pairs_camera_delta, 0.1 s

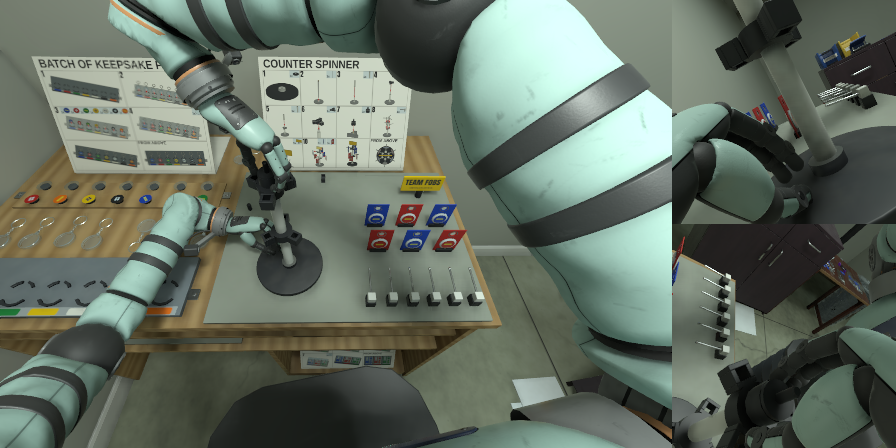R -104 -71 387, -3 62 79, 81 48 -35, 36, tips 13 15 104, 20 63 105, 5 64 106. L -138 57 600, 57 69 44, -82 49 29, 11, tips 13 -29 104, 20 -53 106, 6 -53 105. Base. Head -10 48. Camera 551, 2 -61 -79

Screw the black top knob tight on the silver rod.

R: position x=+1 y=-1 z=+1 rotation rx=+0.9 ry=-15.8 rz=-20.7 grip=+1 thumb thumb_x=+0 thumb_y=-1 thumb_z=+0 index index_x=+0 index_y=-1 index_z=+0 middle middle_x=+0 middle_y=+0 middle_z=+0 | L: position x=+0 y=+3 z=+5 rotation rx=+0.0 ry=-0.3 rz=+0.1 grip=+3 thumb thumb_x=-1 thumb_y=+3 thumb_z=+1 index index_x=+0 index_y=+0 index_z=+0 middle middle_x=+0 middle_y=+0 middle_z=+0 | base forward=+0 left=+0 turn_left=+0.0
